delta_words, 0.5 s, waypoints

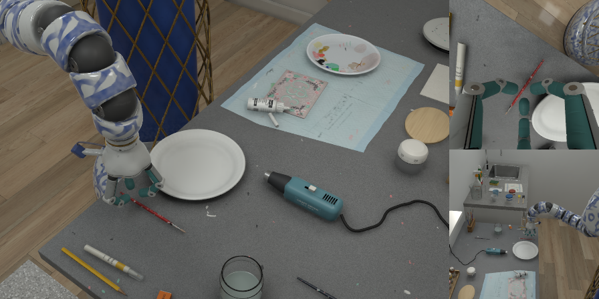R -179 736 625, 0 100 0, 58 0 81, 22, tips 0 -19 133, 16 10 133, -17 10 132. Camera 782, 1 70 72, 100 -1 0

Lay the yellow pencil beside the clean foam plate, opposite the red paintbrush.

R left 86 up 4 near 116 tipnear 1 ccw 1 tipright 6 open 1t500500500i500500500m500500500
